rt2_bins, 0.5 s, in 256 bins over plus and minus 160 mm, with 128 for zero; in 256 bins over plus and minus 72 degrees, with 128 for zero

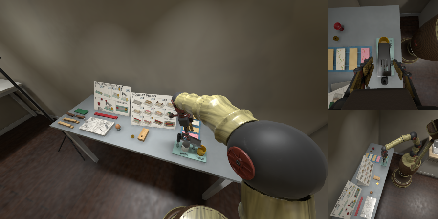R 510 132 205, -2 -32 -95, -100 7 -1, 64. Camera 58 210 808, 73 15 -67, 20 -98 0

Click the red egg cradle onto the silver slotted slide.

0 177 82 126 127 128 155 125
